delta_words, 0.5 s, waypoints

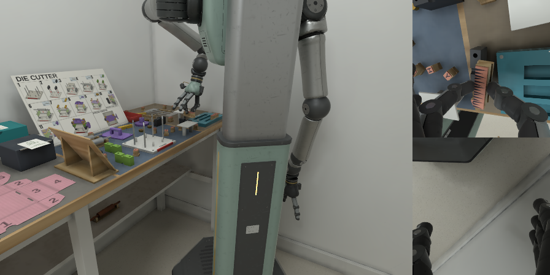R 435 774 1112, 5 100 2, -30 0 96, 126, tips 0 -75 145, 23 74 147, 0 74 147, -23 74 147. L -77 313 1254, -21 95 -23, 63 31 71, 13, tips 0 16 145, 23 -87 141, 0 -15 147, -23 -87 140. Base. Camera 1207, 1 34 94, 100 -2 0

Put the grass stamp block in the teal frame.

R right 0t500500500i500500500m500500500r500500500 L right 51 down 1 away 22 ccw 55 close 13t500494498i500500500m500508497r500500500 B500500500
